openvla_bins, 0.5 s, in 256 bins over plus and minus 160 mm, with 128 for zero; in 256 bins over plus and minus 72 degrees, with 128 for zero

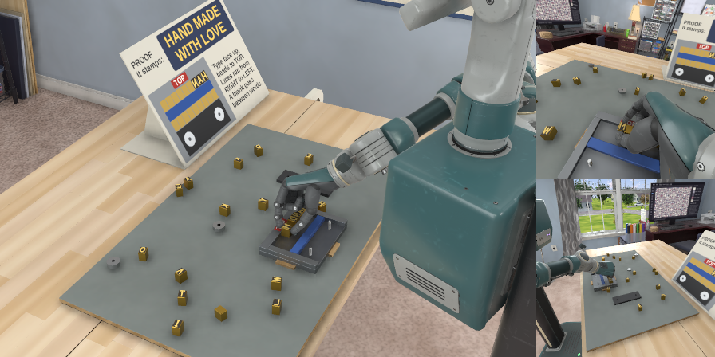R 40 92 1317, -33 93 19, -86 -38 35, 9, tips 16 30 124, 16 63 125, 7 44 65, -10 42 57, -22 41 52. Camera 885, 0 -82 -58

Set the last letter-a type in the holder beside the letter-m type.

128 121 123 128 128 128 30 128 128 128 128 130 128 127 129 132 128 127 133 128 127 131
